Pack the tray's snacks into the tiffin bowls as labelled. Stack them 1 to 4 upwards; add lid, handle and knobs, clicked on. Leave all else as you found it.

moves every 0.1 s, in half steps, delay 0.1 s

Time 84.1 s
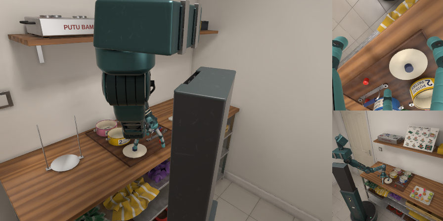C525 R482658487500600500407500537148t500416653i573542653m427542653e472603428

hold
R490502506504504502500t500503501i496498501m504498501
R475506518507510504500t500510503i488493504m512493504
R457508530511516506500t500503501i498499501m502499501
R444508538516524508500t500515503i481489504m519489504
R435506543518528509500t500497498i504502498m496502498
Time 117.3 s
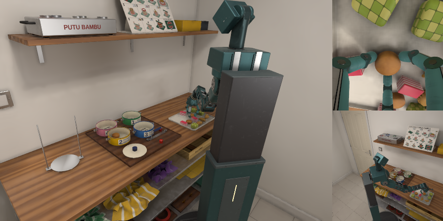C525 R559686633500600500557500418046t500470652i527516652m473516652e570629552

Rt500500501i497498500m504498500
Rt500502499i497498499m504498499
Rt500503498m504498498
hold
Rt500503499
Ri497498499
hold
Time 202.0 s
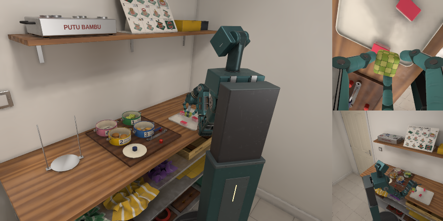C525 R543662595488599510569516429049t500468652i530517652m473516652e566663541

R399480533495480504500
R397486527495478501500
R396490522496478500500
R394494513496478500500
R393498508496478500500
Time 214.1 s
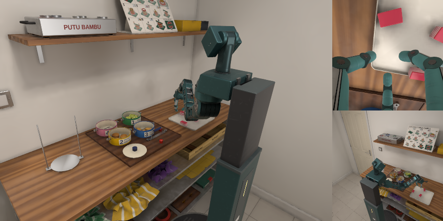C525 R532668623497600505546506412048t500467653i528516653m472516652e546643547

hold
hold
hold
hold
hold
R515504515502504500500t500501500i499499500
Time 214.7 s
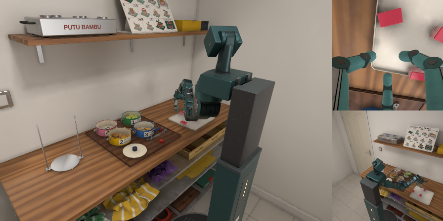C525 R532668623497600505546506412048t500467653i528516653m472516652e546643547

R529506535502510498500t500502500i498499500m502499500
R546510553504516499500t500504499i495497499m504498499
R554510563506520499500t500501500i499499500m501499500
R548510553506516499500
R535506538504512499500
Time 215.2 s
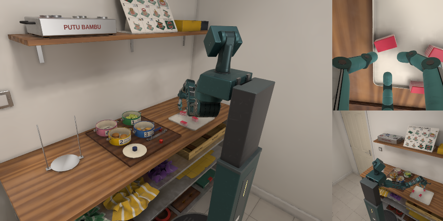C525 R543671636499600509534509406043t500470652i525515652m474515652e551635551

R518502520
hold
R500500500502500500500
hold
hold
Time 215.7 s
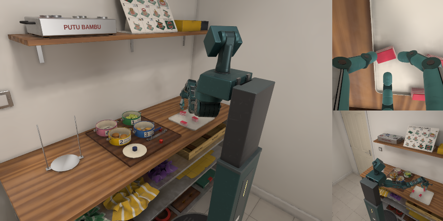C525 R545671639499599510532510406044t500469653i526515652m474515652e552633552

R498516500
R498534500
R498544500
R500542500
R500538500
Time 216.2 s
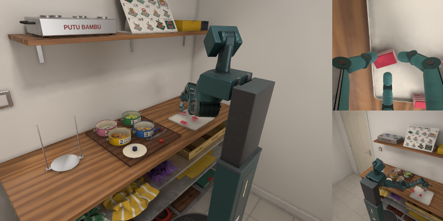C525 R545678639499599510532510406044t500469653i526515652m474515652e552635552

R500532500
R500518500
R500506500
hold
Rt500503500i498499500m502499500
Rt500505500i496498500m504498500
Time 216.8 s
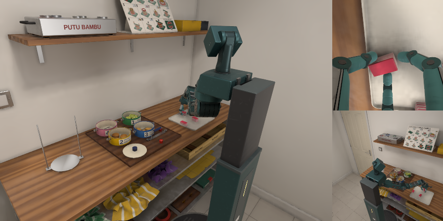C525 R545684639499599510532510406044t500469653i526515652m474515652e552636551

Rt500505500
Rt500505500i496497500m504498500
Rt500505500i496497500m504498500
Rt500505500i496497500m504498500
Rt500500499i496497500m499500500
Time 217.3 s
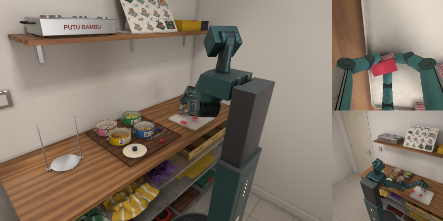C525 R545684639499599510532510406032t500476653i520512653m478513653e552636551

Rt500503499i498499499m502499499
Rt500505498i496498498m505497498
hold
hold
R500474500t500503499
R498444498
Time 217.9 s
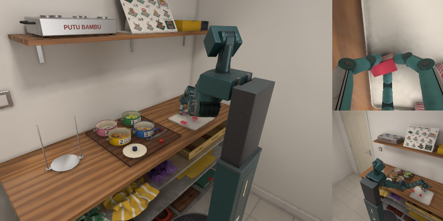C525 R545683639499599510532510406029t500478652i519511652m479512652e552636551

R493414496500496500500m505497498
R480406490500492500500
R451424473502484502500
R419460456500478502500
R403482447500476502500
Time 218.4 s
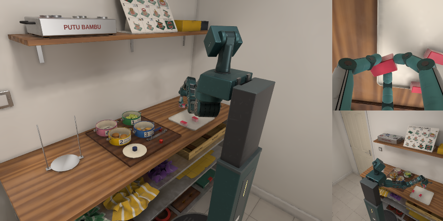C525 R538664635497599511540511409029t500478652i519511652m479512652e547635551

R401490446500476502500
R401496444500476502500
R403498447500476502500
R403500447499476504500
R401500446499476504500
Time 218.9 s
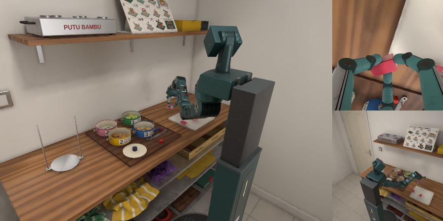C525 R514662622494599511557512419028t500478652i519511652m479512652e538642546

R401498444502476502500
R401498444502476502500
R401498444502476502500
R403498447502476502500i496499498
R403498447502474502500t500502499i496499498
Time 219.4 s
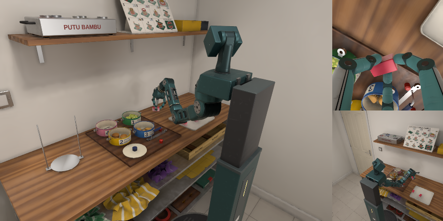C525 R484661605489599510575515435028t500478652i519511652m479512652e523646539

R403498447503474503500i497500499m505497498
R401498446503476503500i497500499
R401496446503476503500i497500499
R403496447503476503500i497500499
R403498447503476503500i497500499
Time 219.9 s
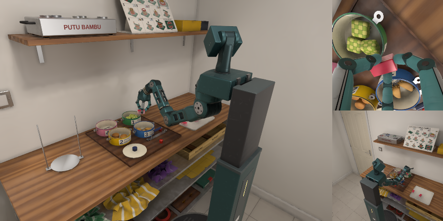C525 R458661591485598510587518455028t500478652i518511652m479512652e511645532

R403500447503476503500i497500499
R403500447503476503500i497500499
R403502447503476503500i497500499
R401502444503476505500i497500499
R401504444505476505500i497500499
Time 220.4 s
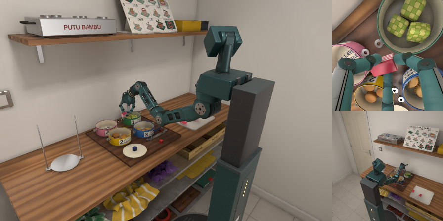C525 R431661577481598510595520476028t500478652i519511652m479512652e498640526

R403506447505478503500i497500499
R405508449505478503500i497500499
R406508449505478503500i497500499
R425506459503482503500i497500499
R447504470502488502500i497500499
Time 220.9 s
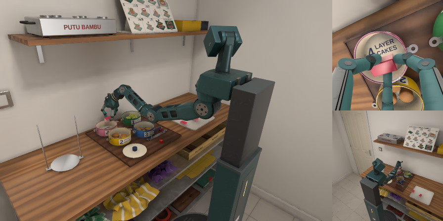C525 R407663564477597510597523495028t500478652i519511652m479512652e488632520

R474502486502494502500i497500499
R493500496i496500499
Ri496500499
Ri497500499
Ri497500499
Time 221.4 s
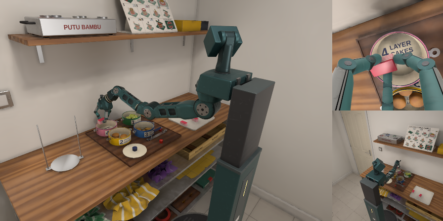C525 R400663560476597510597524501028t500478652i518511652m479512652e485627519

R500500500i497500499
R500510500i497500499
R502528500i497500499
R502544498i497500499
R500552500i497500499
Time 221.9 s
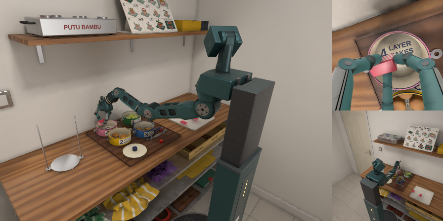C525 R400668560476597510597524501028t500478652i519511652m479512652e485628519

R500552500i497500499
R500546500i497500499
R500532500t500501500i498500500m503498499
Rt500499500i499500500m501500500
R500502500i501501500m499501500
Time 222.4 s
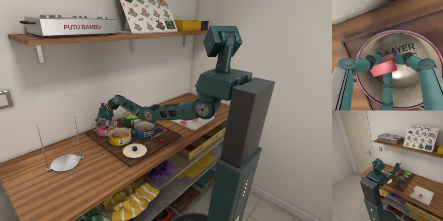C525 R400679560476597510597524501029t500478652i519511652m479512652e486631518

Rt500498500i502501500m498501500
Rt500498500i503501500m498501500
Rm498501500
Rm499500500
Rt500499500i501501500
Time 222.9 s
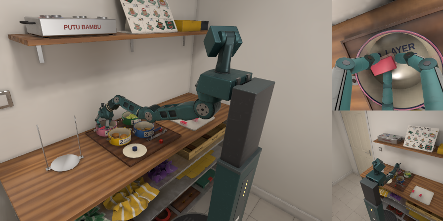C525 R400679560476597510597524501036t500474652i522513652m477514653e486631518

Rt500498500m501500500
Ri501501500
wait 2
R500474500
R500444500
R500414500
R508402502
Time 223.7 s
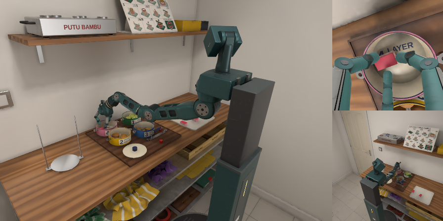C525 R400669560476597510597524501036t500473652i523513652m477513653e486629518

R534416513495506497500
R564448524491512494500i501501500m499500500
R587480533489514494500
R600502540489514494500
R604512540489514494500
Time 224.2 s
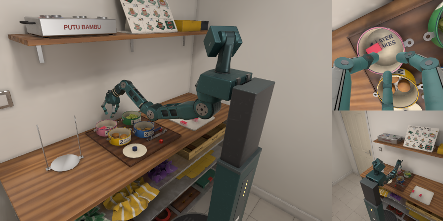C525 R415656565479598506597521492037t500473652i523513652m477514653e489631522

R604514538490516492500t500499500
R604512538490516492500
R604510540491516492500
R604510540493516492500
R604510539493516492500t500499500i501501500m499500500
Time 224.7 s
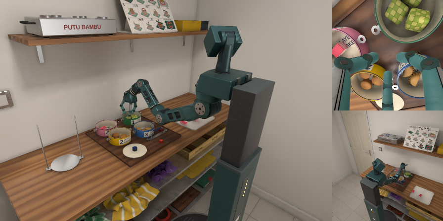C525 R446659577486599500596513475038t500472652i524514652m476514653e506642531

R604508539493516494500
R604506539493518494500
R604506539493518492500
R603506536495518493500
R603506536497518493500
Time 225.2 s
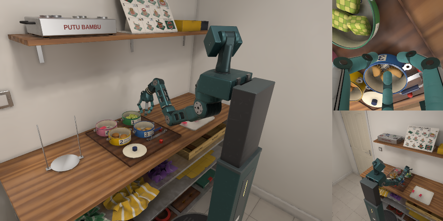C525 R474661587491599496591507459040t500471653i525514652m476514653e520647536

R605508537497518493500
R605508537497518493500
R605508535499518494500t500499500i501500500m499501500
R603508534501516496500
R605510535501518496500
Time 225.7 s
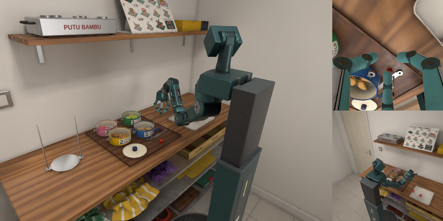C525 R503663596495600496583502444042t500471653i525514652m475514653e534649540

R605512535501518496500
R605514535501518496500
R604516532501518496500
R604516532501518496500
R606514533503516495500
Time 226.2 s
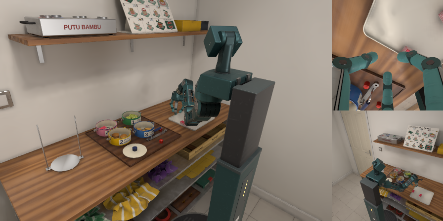C525 R529667605497600497573500432042t500471653i525515652m475515653e546650542

R603514534503516497500
R603514534503518497500
R599514533503518497500
R581510525503514497500
R557506518502508498500
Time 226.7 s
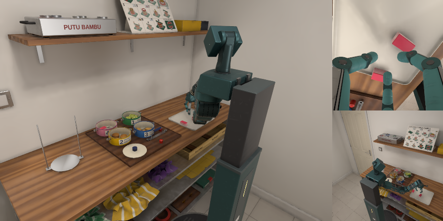C525 R558671614499600499561500421042t500471653i525515652m475515653e561646544

R529502510502504498500
R510500502
hold
R498500500
hold
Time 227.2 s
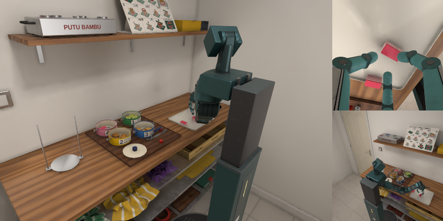C525 R562671615500600500560500420042t500471653i525515652m475515653e563646544

hold
R503516503500506500500
R505532505500510500500
R505542505500508500500
R503542503
R502540500
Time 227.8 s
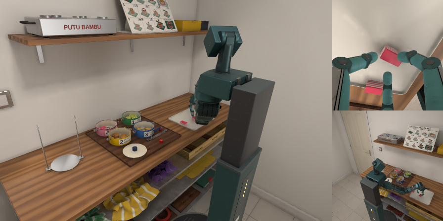C525 R562677616500600500556500417042t500471653i525515652m475515653e563648543

R500532500
R498520500
hold
hold
Rt500503500i498499500m503498500
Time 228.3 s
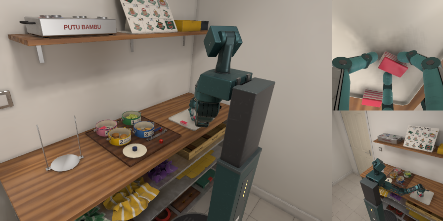C525 R563684616500600500555500417042t500471653i525515652m475515653e563650541

Rt500505500i496498500m505497500
Rt500505500
Rt500505500i496498500m505497500
Rt500505500i496497500m505497500
Rt500505500i499500500m501500500
Rt500505500
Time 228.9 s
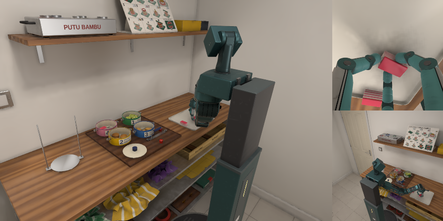C525 R563684616500600500555500417031t500478653i522513653m480512653e563650541

Rt500502499i496497498m505497498
Rt500502498i493496497m508496497
Rt500502499i492496498m509495497
Ri493497498m507496497
Ri494497499m506497498
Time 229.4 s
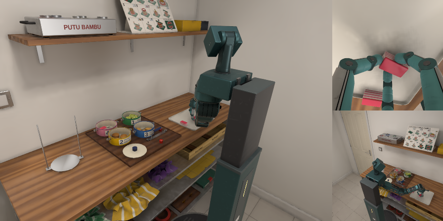C525 R563684616500600500555500417027t500480652i520512653m481511653e563650541

Rm506497498
R500494500i495498498m506497498
R500472500i495498498m506497498
R500446500
R493418496500498500500
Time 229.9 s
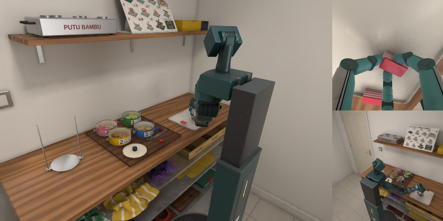C525 R563680617500600500555500417026t500480653i520511653m482511653e563648542

R479406493500494500500
R444424484500486498500
R411454475500482498500
R394478471500480498500
R390488470502480498500
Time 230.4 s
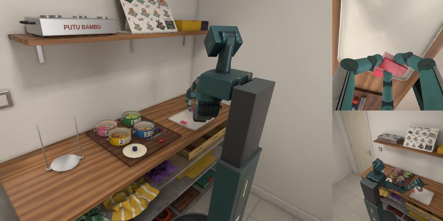C525 R549662612501600501564501423026t500480653i520511653m482510653e555645546

R392494469502480498500
R392496469502480498500
R392496469502480498500
R392498469504480501500
R393500467504480501500
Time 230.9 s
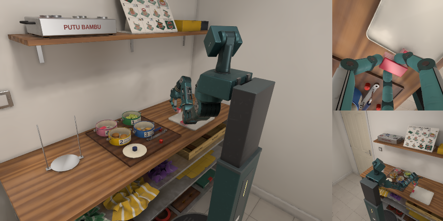C525 R519660604502600505577501436026t500480653i520511653m482510653e539648542

R391498467504480499500
R391496467506480499500
R393496465506482501500
R393498465506482501500
R393498465508480500500
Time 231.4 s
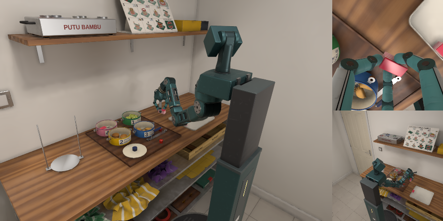C525 R490660595501600510587504452026t500480653i520511653m482510653e523648537

R395500463508480500500
R393500463510482500500
R393500463510482500500
R393500463510482500500
R394502461510482500500
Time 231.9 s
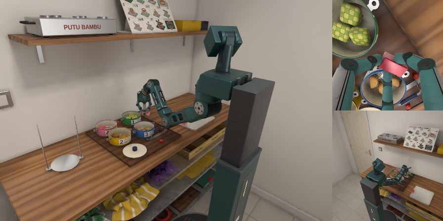C525 R461660586500598518595506468026t500480653i520511653m482510653e508646529

R394502461510482500500
R394504461511482498500
R396506461511482498500t500503499i494498498m506498498
R396506462512482501500
R394506461512482501500i494498498m506498498
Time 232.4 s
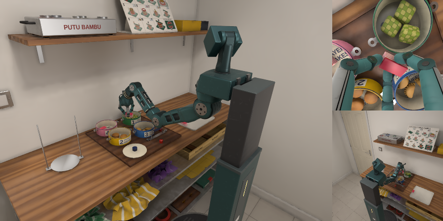C525 R435661577498596527598506483026t500480652i520511653m482510653e496641522

R396506461513482499500i494498498m506498498
R400504462511484498500i495498498m506498498
R419504468508486500500i495498498m506498498
R441502479506490499500i494498498m506498498
R469502491i494498498m506498498
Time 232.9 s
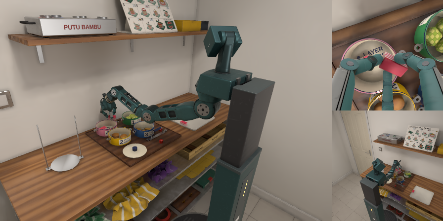C525 R409663567495593535600505499026t500481652i520511653m482511653e483629515

Ri494498498m506498498
Ri495498498m506498498
Ri495498498m506498498
R500500500502500500500i494498498m506498498
Ri494498498m506498498
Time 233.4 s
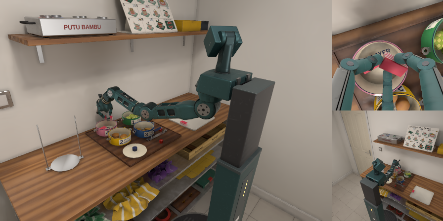C525 R405663566495593537600505501026t500481652i520511653m482511653e481626514

R500510500i494498498m506498498
R502530500i494498498m506498498
R502548500i495498498m506498498
R500554500t500502499i495498498m506498498
R500552500i494498498m506498498
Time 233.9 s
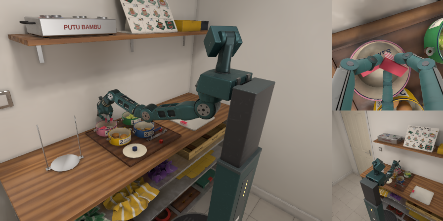C525 R405670566495593537600505501026t500481652i520511653m482511653e482629513

R500548500i494498498m506498498
R500532500t500501499i497499499m503499499
R500516500t500501500i500500501m501500500
Rt500499500i501501500m499500500
Rt500498500i501501500m498501500
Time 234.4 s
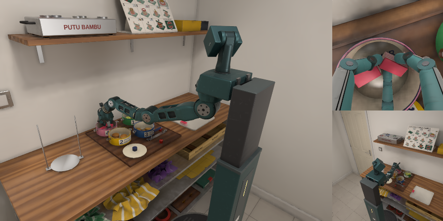C525 R405679566495593537600505501027t500480652i520512653m481511653e483631513

Rt500497500i502501499m498501500
hold
hold
Ri502501500
hold
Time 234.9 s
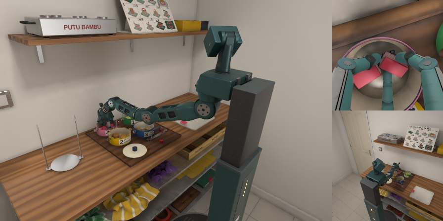C525 R405679566495593537600505501032t500477653i522513653m479512654e483631513

hold
hold
hold
hold
R500474500
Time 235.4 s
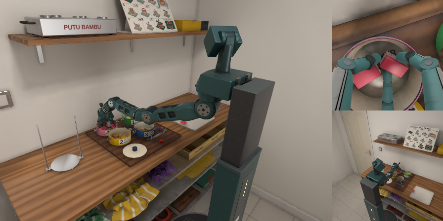C525 R405679566495593537600505501033t500477653i523514653m479512654e483631513

R500446500
R500418500i499499500m499500499
R504406501498500500500i497498500m500500499
R525412507496504501500
R554432517491508502500t500498500i499499500
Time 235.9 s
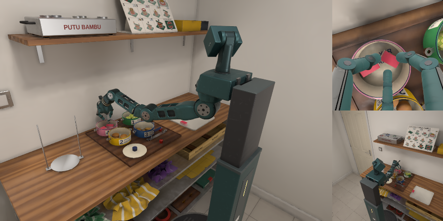C525 R405661566494593537600506501032t500477653i522513653m479512653e482626514

R581464525487510501500
R596486531487512501500m499501500
R603504534487514501500
R603508534487516501500t500499500i501501500
R604508532485516501500
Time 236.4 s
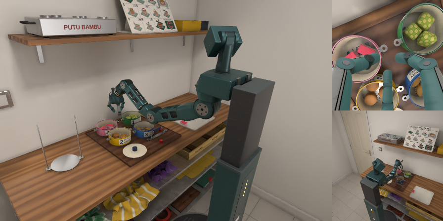C525 R428654573495596528599508489033t500475653i521512653m478512653e494638522

R604508532485516501500t500499500m499501500
R603508534488514499500
R603510534488514499500t500499500i501501500
R601508534488516499500
R603508534488516499500t500499500m499501500
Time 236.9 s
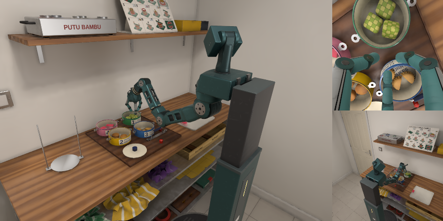C525 R453656581497598518597508477036t500474653i522513653m477513653e505644529

R602508532488516499500
R602508532488516499500t500499500i501501500
R602508530488516499500
R604510530488516499500t500499500m499501500
R602510528488516499500
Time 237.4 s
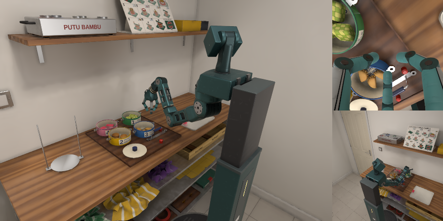C525 R481658589498600507592505462039t500473653i524514653m476514653e520648536

R601512526490518498500t500499500i501501500
R603514524492518498500
R602518522494518499500t500498500m499501500
R603522516495518497500t500499500
R604526512497518497500
